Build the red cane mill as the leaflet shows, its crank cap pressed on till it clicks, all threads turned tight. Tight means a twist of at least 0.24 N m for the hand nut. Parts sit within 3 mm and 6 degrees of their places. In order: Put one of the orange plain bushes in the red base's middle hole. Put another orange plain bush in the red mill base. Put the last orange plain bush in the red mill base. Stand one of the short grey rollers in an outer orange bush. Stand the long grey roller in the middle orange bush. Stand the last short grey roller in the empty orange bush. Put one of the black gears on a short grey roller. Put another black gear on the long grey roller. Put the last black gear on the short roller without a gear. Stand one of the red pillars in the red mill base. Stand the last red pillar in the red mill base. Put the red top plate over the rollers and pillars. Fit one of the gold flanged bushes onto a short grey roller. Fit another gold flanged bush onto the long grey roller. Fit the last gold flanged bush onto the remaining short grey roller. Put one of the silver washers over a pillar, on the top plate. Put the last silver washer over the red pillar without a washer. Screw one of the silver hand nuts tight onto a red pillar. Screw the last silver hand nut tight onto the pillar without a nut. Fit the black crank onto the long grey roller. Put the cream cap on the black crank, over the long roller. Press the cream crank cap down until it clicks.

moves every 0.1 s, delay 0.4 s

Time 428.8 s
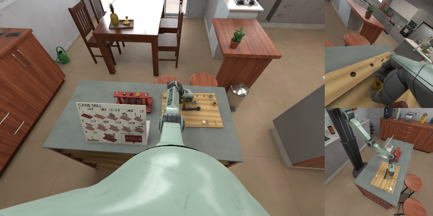C556 R545715417500600500592500540043t519525648i530587650m509587650r486549580e512630319 E511556

Rt500505500i500495500m499495500
Rt500508500i500492500m500492500
Rt500510500i500490500m500490500
Rt500510500i500490500m500493500
Rt500504499i500497499m500498499
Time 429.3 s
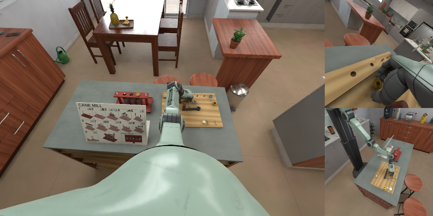C556 R545715417500600500592500540041t519526648i530586650m508586650r486549580e512630319 E511556

Rt502520494i499492497m500492496r500500497
Rt504534487i498485494m499485493r500500496
Rt504537485i497482494m499482492
Rt504538485i497479493m499480492r500500497
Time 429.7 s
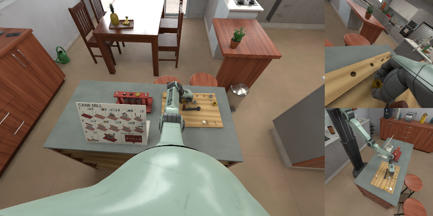C556 R545715417500600500592500540027t519532649i531577651m508578651r486549580e512630319 E511556

Rt504536485m499480491r500500497
R500500500r500500497
Rt504537484r500501497
R500499500
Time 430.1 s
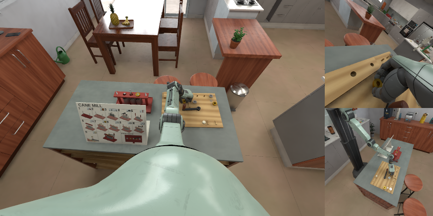C556 R545715417500600500592500540023t520536648i531578650m508578650r486549576e512630319 E511556

R499495500t503536485r500501497
R495491500500499500500
R486485499500497500500r500501497
R477479499500494500500
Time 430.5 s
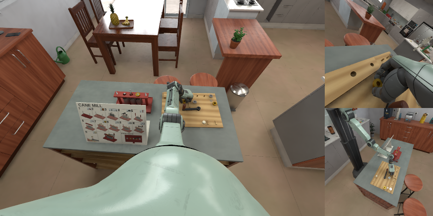C556 R545715417500600500592500540022t520536648i532577650m507577650r486549572e512630319 E511556

R468475498500490500500
R461474498500486500500
R458474497500485500500
R457474498500485500500
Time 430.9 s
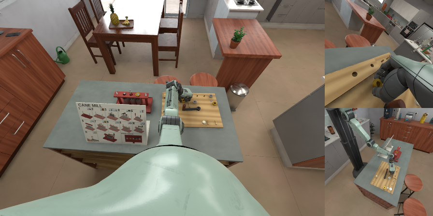C556 R540710416500600500590500543022t520536648i532577650m506577650r486551568e509635314 E511556

R457475498499485500500
R457475498499485500500
R456476498500485501500
R455476498500485501500
